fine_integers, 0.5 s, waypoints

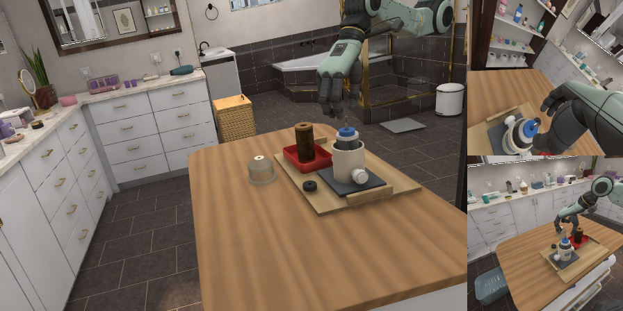R 429 374 1003, 0 0 -100, 68 74 0, 49, tips 19 22 149, 31 90 150, 8 90 150, -13 49 79. Camera 532 1219 1271, 22 -90 -39, -97 -16 -18
42891,37398,100282,-11383,-29265,-11,4899,1925,2187,14881,3099,8959,14996,818,9032,14957,-1333,4851,7947

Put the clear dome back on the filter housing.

51269,34995,97704,-11387,-29252,25,4045,1931,2573,14833,3099,8687,14996,816,8810,14955,-1333,4851,7931
